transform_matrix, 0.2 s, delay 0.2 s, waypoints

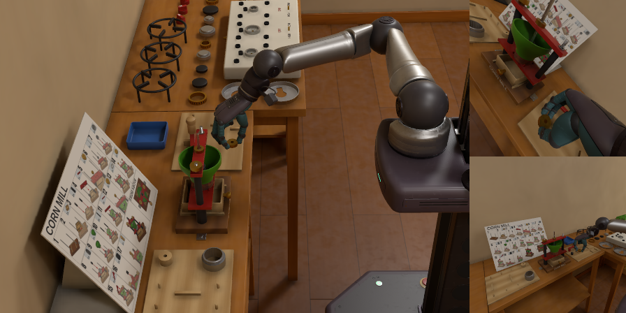R 521 -146 81, 0 1 -100, 94 34 0, 21, tips 15 27 124, 24 63 126, 6 63 125, -10 42 56, -22 42 51. Base. Camera 390 1398 1279, 6 -78 -63, -100 -4 -5
matrix: -0.337 0.941 -0.003 0.521 0.941 0.337 0.005 -0.146 0.006 -0.001 -1.000 0.081; gripper: 0.021; thumb: 0.015 0.027 0.124; index: 0.024 0.063 0.126; middle: 0.006 0.063 0.125; ring: -0.010 0.042 0.056; little: -0.022 0.042 0.051
base: 0.000 0.000 0.000

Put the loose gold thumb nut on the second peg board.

matrix: -0.338 0.941 -0.001 0.521 0.941 0.338 0.004 -0.144 0.004 0.000 -1.000 0.027; gripper: 0.007; thumb: 0.017 0.046 0.119; index: 0.022 0.052 0.122; middle: 0.006 0.055 0.122
base: 0.000 0.000 -0.001
